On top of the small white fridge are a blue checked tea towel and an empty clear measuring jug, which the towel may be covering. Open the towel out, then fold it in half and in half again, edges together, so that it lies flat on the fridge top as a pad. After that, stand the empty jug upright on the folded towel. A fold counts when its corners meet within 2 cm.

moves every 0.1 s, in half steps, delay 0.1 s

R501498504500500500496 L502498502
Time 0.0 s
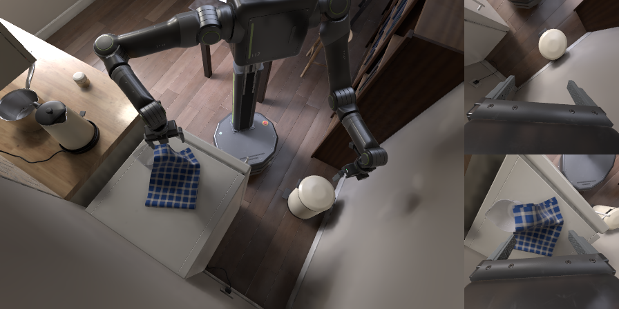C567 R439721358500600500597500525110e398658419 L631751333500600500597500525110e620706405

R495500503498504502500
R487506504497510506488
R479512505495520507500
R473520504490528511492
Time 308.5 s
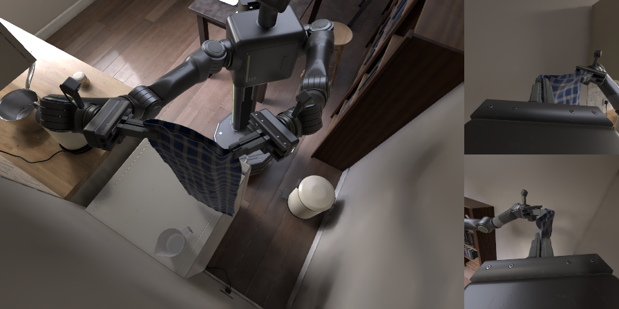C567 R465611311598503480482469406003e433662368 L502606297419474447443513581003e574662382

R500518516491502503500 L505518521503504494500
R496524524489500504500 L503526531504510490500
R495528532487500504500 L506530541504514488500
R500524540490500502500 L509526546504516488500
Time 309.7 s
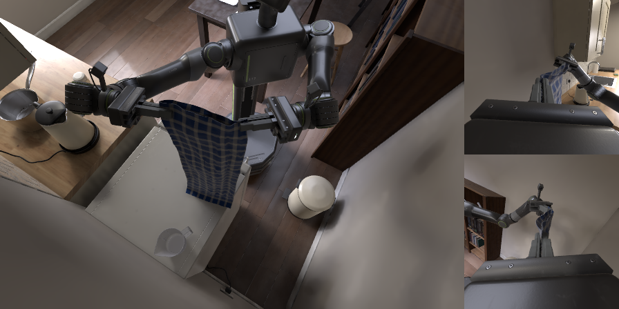C567 R468624334599510491495460408003e412674387 L508620323402489481480518596003e583680378

R518524555500478510500 L518524553497524495500
R519528558496474514500 L517528557499528494500
R519532560494474515500 L517530557499530494500
R517532557489476517500 L518530553497528495500
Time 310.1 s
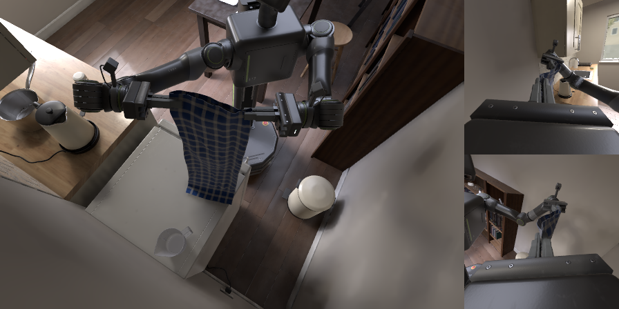C567 R472631346598519508515459410003e410675390 L511626335400493501500520598003e585685378

R516530555485478518500 L516530551497524495500
R516530551483478520500 L515532549499522494500
R515532549483478522500 L515534545499524494500
R515536547484480522500 L515536545499522496500
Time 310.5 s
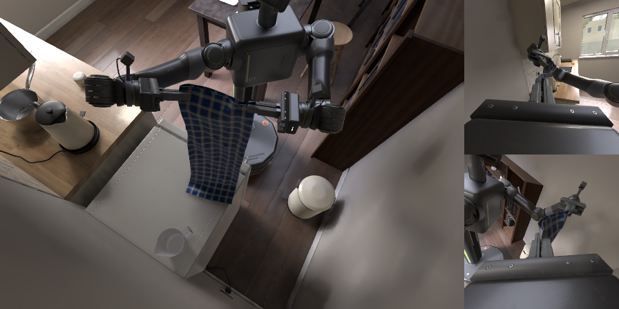C567 R475638357591535521536452420003e410674391 L514634344402498519518521596003e586690378

R517538547487480520500 L515540545498518498500
R516542551489478521500 L515544547498514498500
R516546551492478523500 L515548549
R518548551494480525500 L515550547500504498500
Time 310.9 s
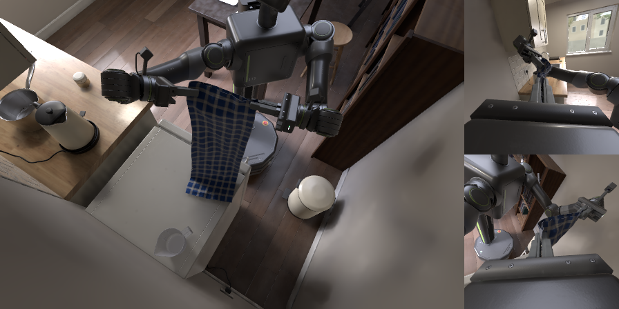C567 R478648367580551531556454431003e410674391 L517644354404499529528521594003e585702381

R518548551494480525500 L515550545
R518550551496480524500 L515552545
R520554552501480520500 L517556545
R520556554503482519500 L517558547498504500500
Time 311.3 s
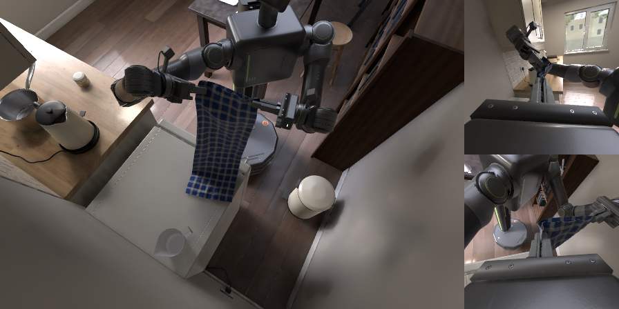C567 R482660378564565541573464442003e411677389 L520656363404499529528521594003e583717387

R522558556504484515500 L517560547498506500500
R521556558504486515500 L517558547498512498500
R522552556504486515500 L517554545499518496500
R521546550504486513500 L518548541499518496500
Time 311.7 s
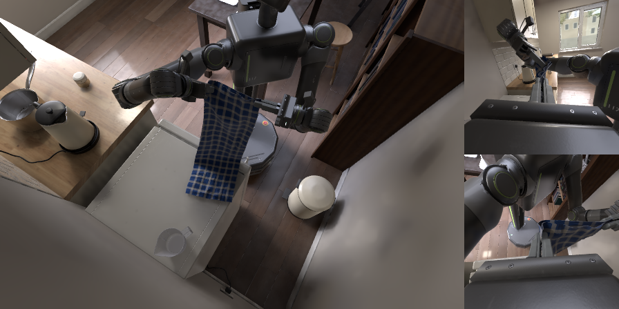C567 R486671388553570548582474449003e410679390 L523668372406501535534522591003e580727393

R520540542504488513500 L515542533499516496500
R515528531504492511500 L510528524499514496500
R509516522 L507516517498510498500
R504506513500498502500 L504508511
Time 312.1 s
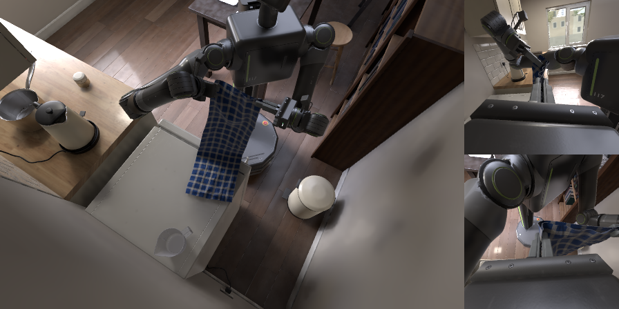C567 R490680396543572554587482455003e414687384 L526676378411503546545521587003e577732397

hold
hold
hold
L504498503
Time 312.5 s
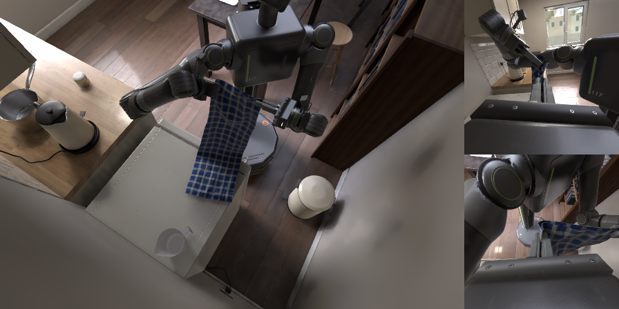C567 R490680396542573554588482455003e415687383 L526677379411504546546521586003e577733398

hold
hold
hold
hold
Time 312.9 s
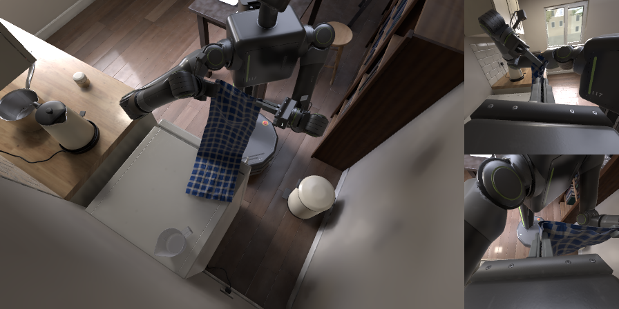C567 R490680396543573554588482455003e415687383 L526676379411504546546521586003e577733398

R499500504
R499506504 L502504502
R501516504e507528493 L502516502e502516498
R501528504e510542487 L504528503e505530497
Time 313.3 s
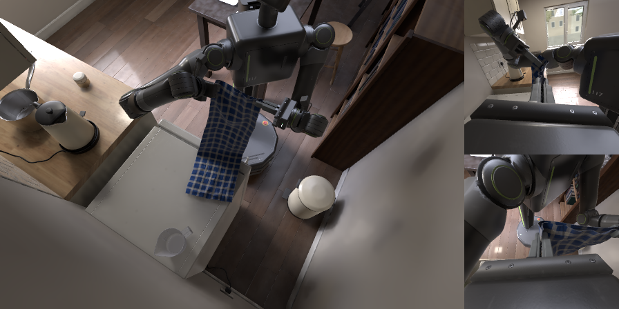C567 R490682397542573554588482455003e414689384 L526678379411504546546521586003e576734398

R502538502e507550491 L504538501e505538497
R502546502e502552498 L504546503e500542500
R499554504e497554504 L501554504e497548506
R499550506e500552502 L501550504500500500500e499546504
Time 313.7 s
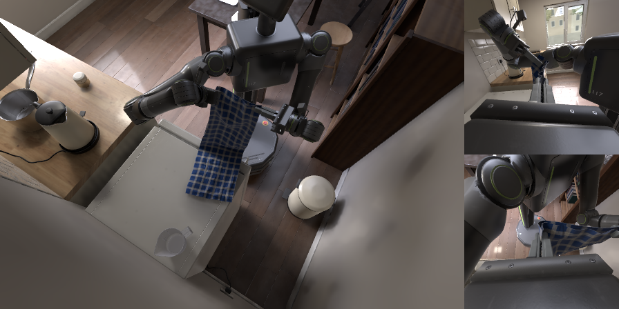C567 R490691396542573554588482455003e415696384 L526687379411503546546521586003e577742398

R499542504e503550496 L501542504e502542498
R502542502e505550495 L504542503e502540498
R502540502e505550495 L504540503e503538496
R501540504e505550497 L502540502e502540498
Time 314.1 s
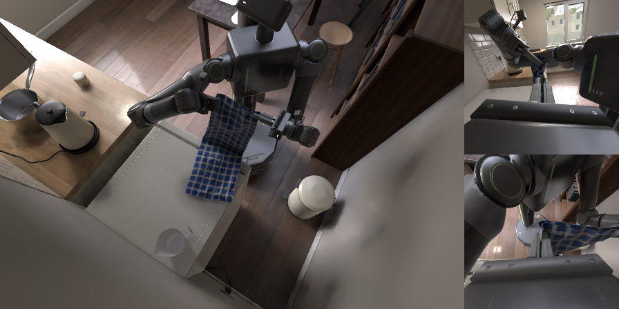C567 R490701396542573554588482455003e414706384 L526698379411503546546521586003e576752399

R501540504e505550495 L502540502e503540496
R499542504e505550497 L502542502e502540498
R499544504e502550498 L504544503e502542500
R501542504e503550496 L503542505e502540498
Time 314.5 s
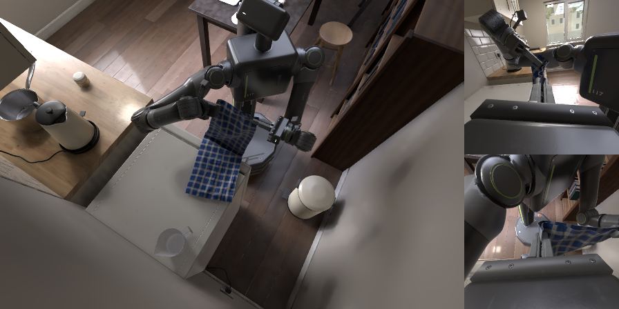C567 R490712396542573554588482455003e414718384 L526709379411503546546521586003e576764398

R501542504e505550495 L501540504e502540498
R499540504e505550495 L502540502e503540496
R500534502e507548491 L502534502e505536493
R502522502e510540489 L504522503e505526493
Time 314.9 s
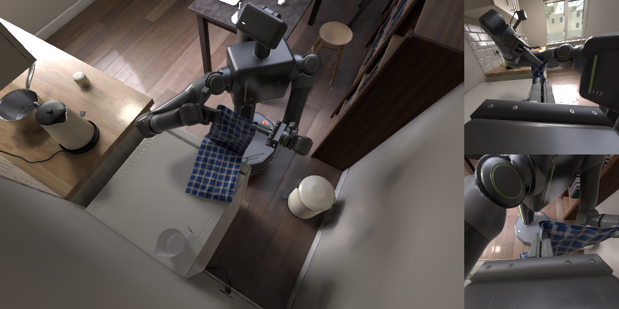C567 R490721396542573554588482455003e414728384 L526718379411503546546521586003e576774398

R501510504e507524491 L504510503e505510497
hold
hold
hold
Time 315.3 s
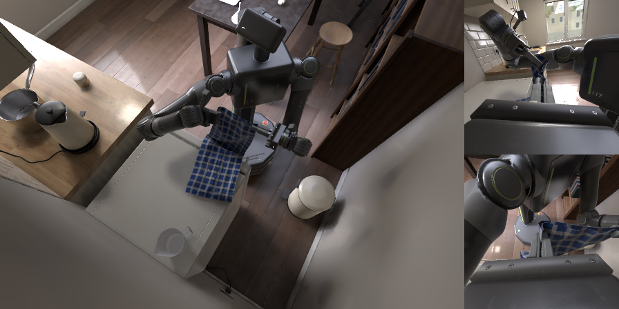C567 R490722396542573554588482455003e415730383 L526719379411503546546521586003e577775397

hold
hold
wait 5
R495502493500504500500 L499502494507502497500
R491504480502508500500 L497504481513504494500
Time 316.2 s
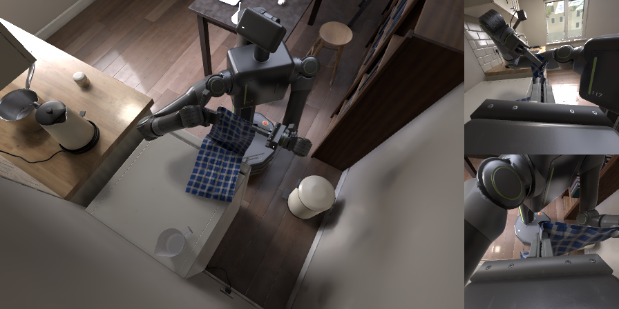C567 R490723396542573554588482455003e415730383 L526719379411503546546521586003e577776397

R485508465509512495500 L491508466521502493500
R482512449515516492500 L487514451526498492500
R479514442518518489500 L485518443524490491500
R479516440519518485500 L485518443521482493500
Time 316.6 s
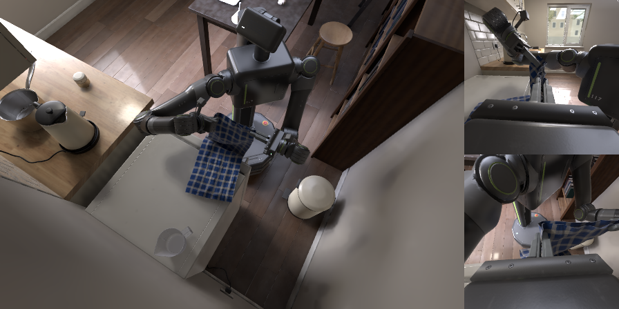C567 R487724388550567555582483446003e410731390 L523721371412501548548505588003e577773396

R480516446521516485500 L486518449517480495500
R481516453524514486500 L487518453515482494500
R483518455526514488500 L487518455517486493500
R483520453524516490500 L485518455520488491500
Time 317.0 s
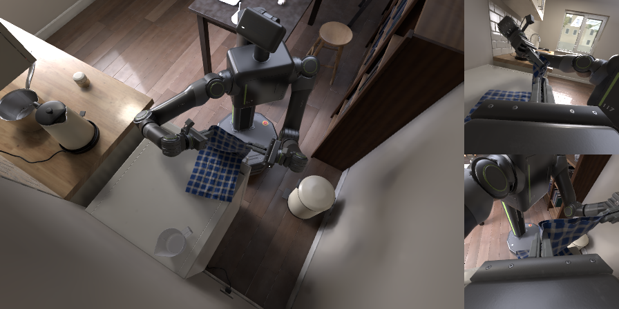C567 R482729374566548558572485432003e409739394 L519726358406499535535488593003e579772395

R479522450516522490500 L483520453522488489500
R477524450512526490500 L483524451524488490500
R479524450511526492500 L483526451524486490500
R481526451515524492500 L483528453522486487500
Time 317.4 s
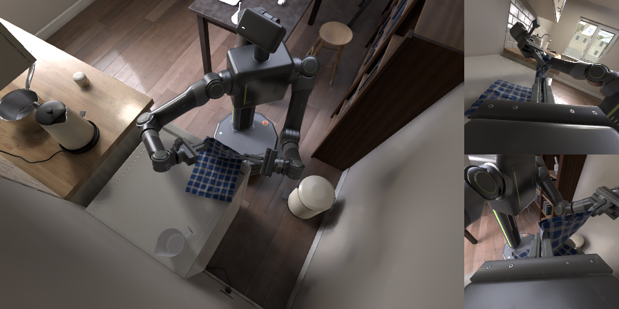C567 R477734362579535551558489419003e408743397 L515732346404501527525470592003e579769393

R484524457520522491500 L486526461518490489500
R487520466522520491500 L490522470515492492500
R490518474523520493500 L491518476515494492500
R491516476523522495500 L493516479513492492500
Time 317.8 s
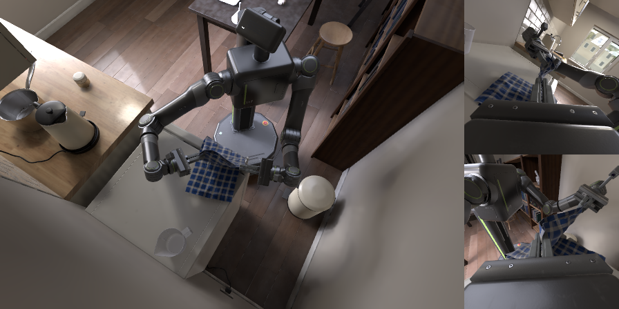C567 R473739352588522542543499410003e409749398 L512738337402505520516455588003e579766391

R491516476523524497500 L493516479512490490500
R490516476522524499500 L491518478512490490500
R490518476520526501500 L491520478512490490500
R490520476518528501500 L491522478511492492500
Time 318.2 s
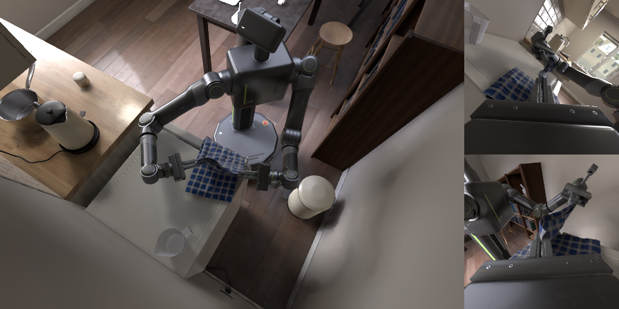C567 R471743346595514528526515405003e407750403 L510742332402511514506446584003e578765390

R490520476520526503500 L491520480509494491500
R490520476520524503500 L491520480509496493500
R490522476519524505500 L493524479511496494500
R490524476519524507500 L493526477511496494500
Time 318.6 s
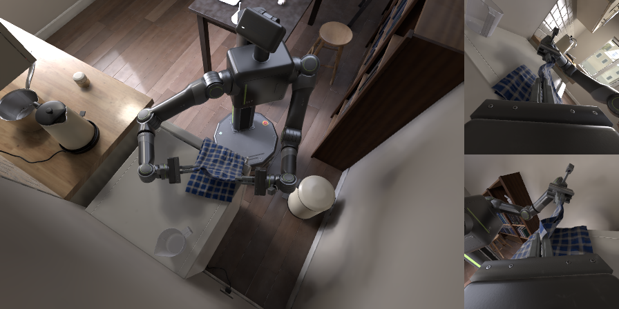C567 R468749340599513511507530405003e405749407 L507747327402515512500439579003e578761388

R490524476517522507500 L491526476511496494500
R489524478513518506500 L491526478511498494500
R493522483510510504500 L495522483509498495500
R496514487508506503500 L498516490507498497500
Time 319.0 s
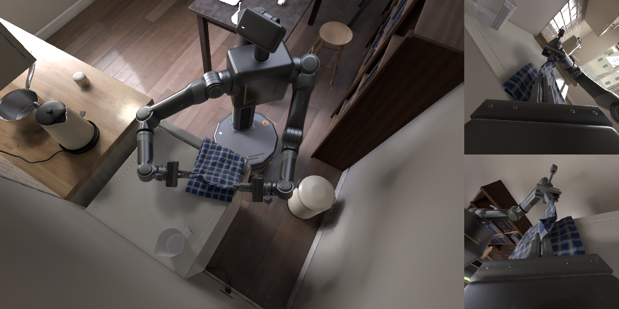C567 R466754334599517499492541409003e405750408 L505753321402519511496433574003e578753385

R501506494 L498508498
hold
hold
hold
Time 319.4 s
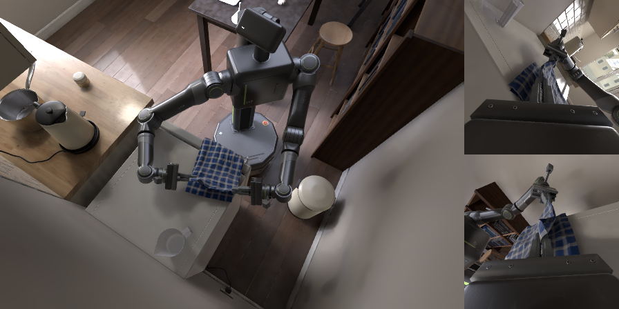C567 R466756333598518497490544411003e405751408 L505755319403520511494431572003e578751384

hold
hold
L501498504
R500496502 L502496502
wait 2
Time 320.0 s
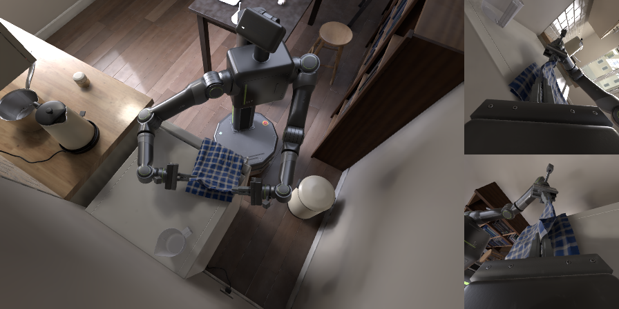C567 R465756333598518497490543411003e405751407 L504755319403520511494431572003e578750384

hold
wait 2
R498508500507510505500 L500508502507496497500
R497516495517520511500 L498518500513492496500
R495518495520526513500 L496522499515492496500
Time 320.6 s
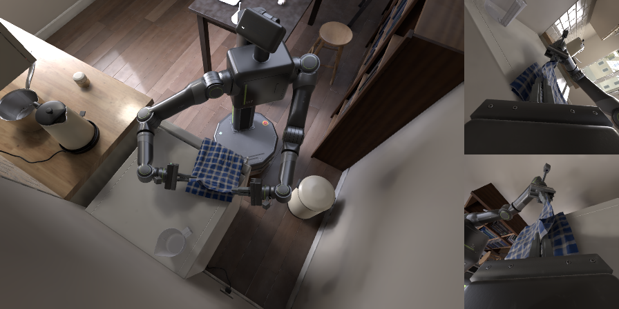C567 R465757332598521493484547413003e405750408 L504757318403521510492429570003e577750384

R493520493520526513500 L496522497515492494500
R493520493520526515500 L497522495515490494500
R495520493522526516500 L497522495515490494500
R495522495522526516500 L498522498517490495500
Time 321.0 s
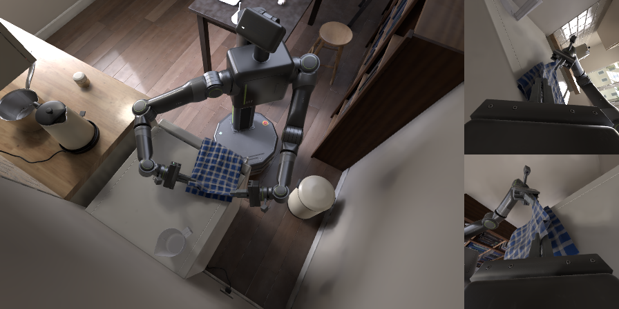C567 R463763330591535477460558429003e400741415 L503763316403524506484421559003e576751384

R495522495520526513500 L498520500517492495500
R495520495518524513500 L498520500515492496500
R495516495516520513500 L498516500511492496500
R498508498509512507500 L499510504507496497500
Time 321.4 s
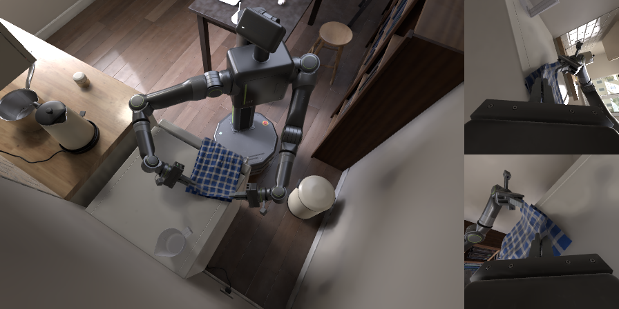C567 R462768328582548468443562447003e399735416 L502768315404527502478415548003e575750384

hold
hold
L503496507
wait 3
L503496507
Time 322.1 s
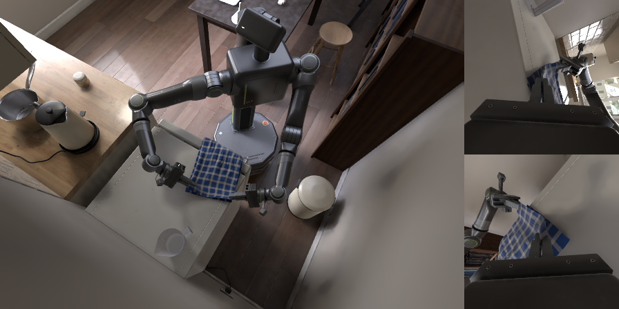C567 R462768327581549467441562448003e399735416 L502768315404527502477415547003e575750384

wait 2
R497496506500500500512 L503496507500500500512
R497494506 L503494507
R497494506
hold
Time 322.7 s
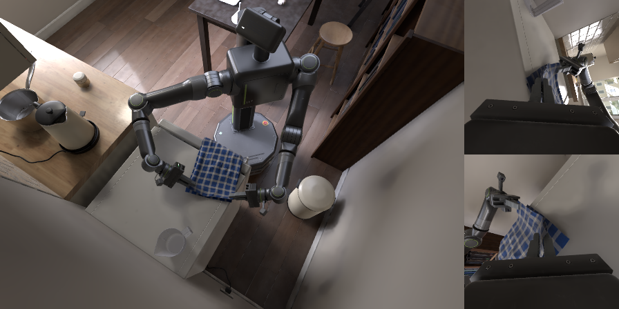C567 R462768328581549467441563448015e399734417 L502768315404527502477415547014e575751384

R499496504
R497494504 L503496505
R489490506502494502500 L513496506
R476488510504486503500 L523494506
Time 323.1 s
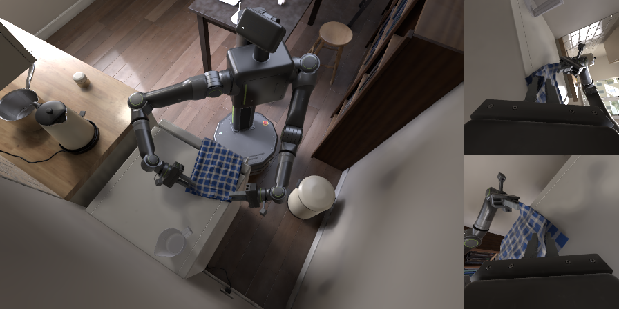C567 R461768328581549468442563448015e399733417 L502767315404527502477415547015e576750384

R470488510504484501503 L527494506
R470488510504484501500 L527494506
R470486510504482503500 L528494504
R470484510503480505504 L530492505500500502503
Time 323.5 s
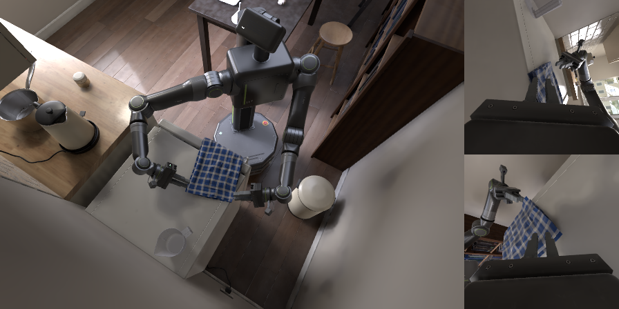C567 R454765329584551480448563443015e400735414 L508767315404527502477415547015e578754385

R473476506503476507500 L530480505493500503500
R475468504502472510500 L530472505489500504505
R477468503500472510500 L528472504487500504500
R482472501500476510500 L524474504489500504500
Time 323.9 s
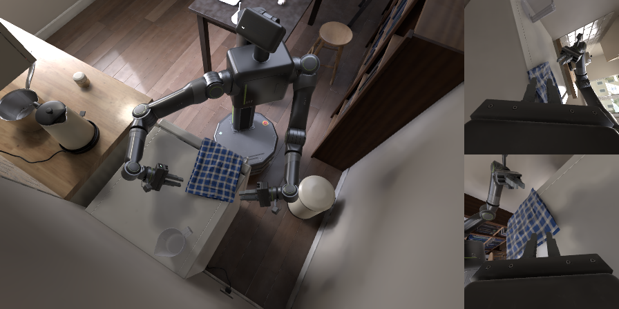C567 R447759329582557499457561434019e405741402 L515762315403525500479418553020e583759386

R491482503501486506500 L514484504493500503500
L505492505
hold
hold
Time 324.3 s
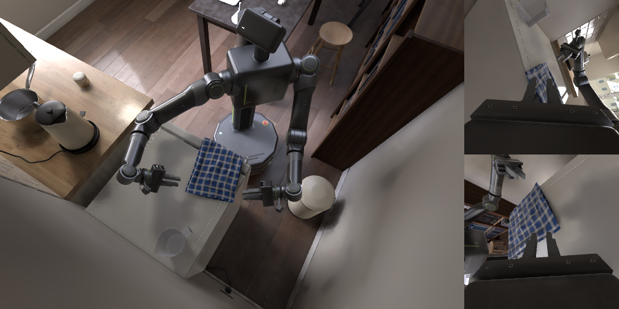C567 R445757329581559504459561432019e407742398 L516760315403524499480419555020e584760386

hold
hold
L502498502
L500498502
hold
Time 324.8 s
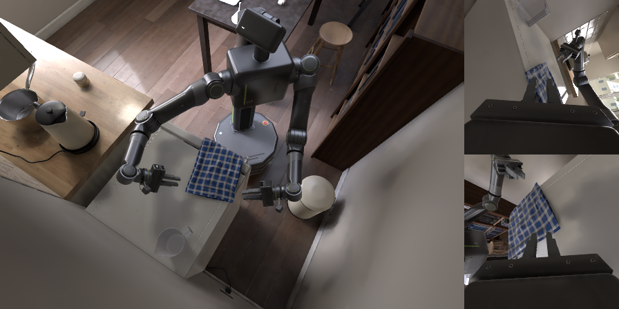C567 R446757329581559504459561432019e407742398 L516760315403524500480419555020e584759386

hold
hold
R501496504 L501496504
R501490504e505498493 L501490504e501480494
R502480502e505488493 L501480504e501470494
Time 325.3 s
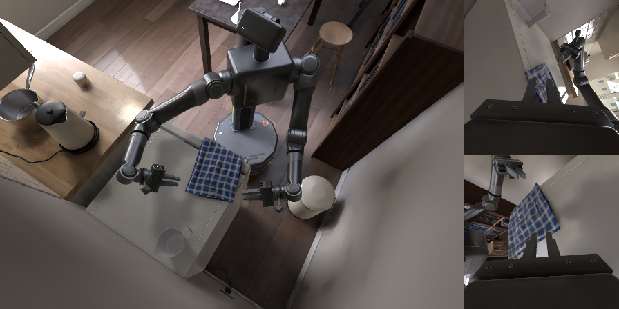C567 R445757329581559504459561432019e407742398 L516760314403524500480419555020e584759386

R502472502e505480493 L503470505e501462496
R501464504e505472493 L503464505e501456496
R501456504e505466493 L501458504e499448496
R501448504e505460493 L501450504e499444494
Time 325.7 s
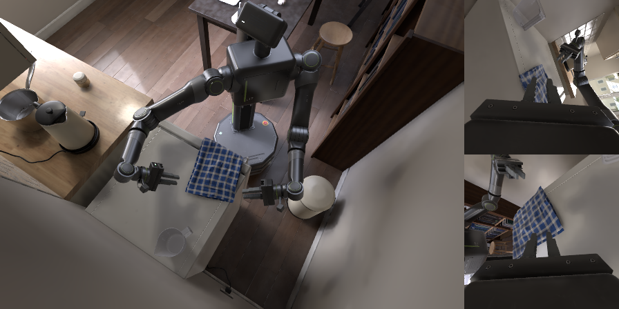C567 R445750329581559504459561432019e407736398 L516753314403524500480419555020e584753386

R501442504e505458491 L501442504e499444494
R501446504e505460491 L501446504e501446494
R501454504e505464493 L501454504e499448496
R502454502e505464493 L501454504e499448496
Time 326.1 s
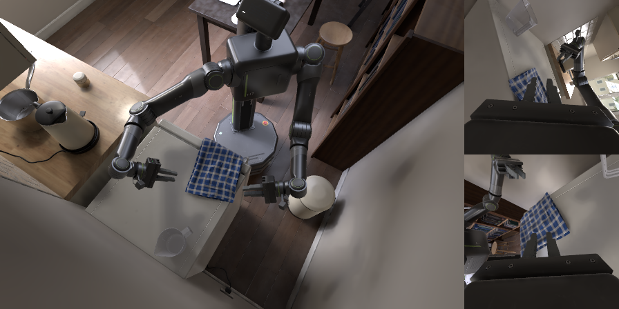C567 R445738329581559504459561432019e407725398 L516742314403524500480419555020e584743386

R501454504e505464493 L501454504e501448496
R503458505e505466493 L503458507e501450496
R503456505e505464493 L503454507e501448496
R501454504e505464493 L501452504e499446496
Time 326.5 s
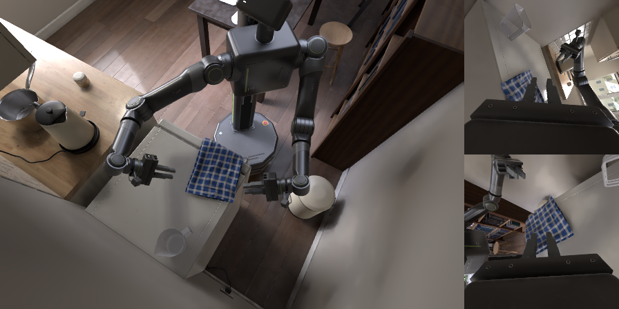C567 R446729329581559504459561432019e407715398 L516732314403524500480419555020e584733386

R501456504e505466493 L501456504e499446496
R501458504e505466493 L501458504e499448496
R501456504e505466491 L501456504e499448496
R501454504e505466491 L501454506e499448496
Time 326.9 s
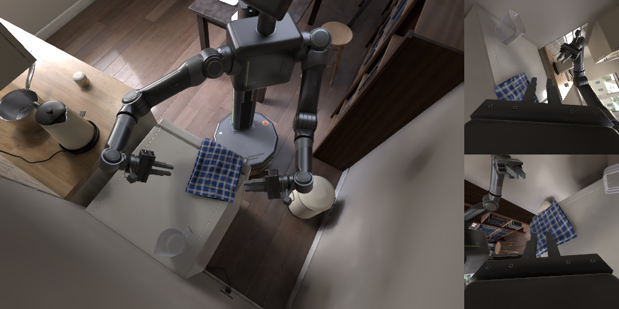C567 R445719329581559504459561432019e407706398 L516722314403524500480419555020e584723386

R501454504e505464491 L503456507e499448496
R501454504e505464491 L503454507e499446496
R501454504e505464491 L501452504e499444494
R503454505e505464491 L501454504e499446494
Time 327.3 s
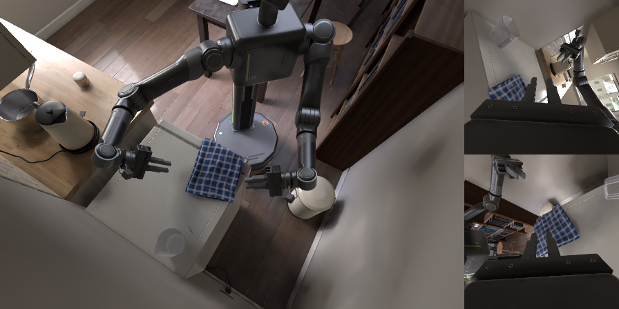C567 R445708329581559504459561432019e407693398 L516711314403524500480419555020e584711386

R503456505e505466491 L501458504e499448496
R501458504e505466491 L503458505e499448496
R501458504e505466491 L503456507e499448496
R501458504e505466491 L501456506e499446496
